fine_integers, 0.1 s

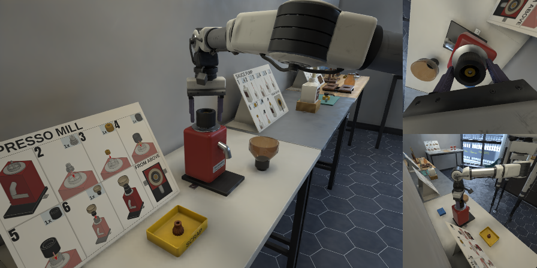R 847 -111 212, 0 1 -100, 86 51 0, 72. Camera 524 583 471, 41 -83 -38, -90 -44 -1
84733,-11084,21222,-15429,-27265,-95,7208

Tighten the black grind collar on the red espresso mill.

84723,-11059,21227,-15463,-27241,-93,3409
